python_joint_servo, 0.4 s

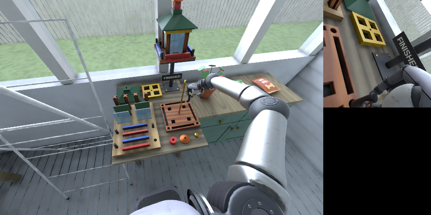R joints 100 57 55 64 -49 -37 -38, 603 -345 885, -1 0 -100, 90 43 0, 2, tips 13 29 104, 13 50 105, 5 38 53, -9 37 47. Torso joints 773. Base. Head -15 51. Camera 125 -22 1440, 61 -17 -78, -27 -96 0
arm.servo_j([1.745, 0.991, 0.962, 1.113, -0.855, -0.645, -0.664])
arm.gripper.move(0.002)
arm.move_thumb(0.013, 0.029, 0.104)
arm.move_index(0.013, 0.050, 0.105)
arm.move_middle(0.005, 0.038, 0.053)
arm.move_ring(-0.009, 0.037, 0.047)
torso.move(0.773)
base.move(0.000, 0.000, 0.000)
head.move(-0.269, 0.890)

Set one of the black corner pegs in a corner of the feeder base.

arm.servo_j([1.714, 0.974, 0.972, 1.086, -0.836, -0.631, -0.687])
arm.gripper.move(0.000)
arm.move_thumb(0.013, 0.034, 0.103)
arm.move_index(0.014, 0.044, 0.103)
arm.move_ring(-0.009, 0.036, 0.048)
